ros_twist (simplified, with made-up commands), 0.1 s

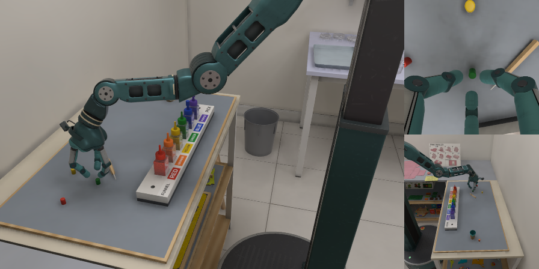R 554 284 58, 0 0 -100, -65 -76 0, 27, tips 0 -22 152, 19 11 152, -19 11 152. Base. Camera -29 949 706, 30 -79 -54, -93 -36 -1

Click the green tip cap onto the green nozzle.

twist: {linear: {x: -0.001, y: 0.000, z: -0.055}, angular: {x: 0.00, y: 0.00, z: 0.00}}
gripper: {position: 0.027}
thumb: {thumb_x: 0.000, thumb_y: 0.000, thumb_z: 0.000}
index: {index_x: -0.011, index_y: -0.006, index_z: -0.002}
middle: {middle_x: 0.014, middle_y: -0.010, middle_z: 0.002}
cmd_vel: {linear: {x: 0.000, y: 0.000}, angular: {z: 0.00}}
